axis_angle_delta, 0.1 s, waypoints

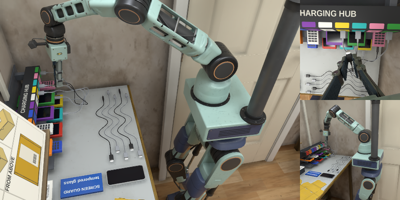R 610 -203 206, 12 5 -99, 33 -94 -1, 16. Base. Camera 415 746 929, -15 -73 -67, -98 17 3

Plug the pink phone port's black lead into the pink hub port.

position: 4.2 -6.0 -0.6; rotation: -0.03 -0.04 -1.00 15.1; gripper: 0.0
base: 0.0 0.0 0.0
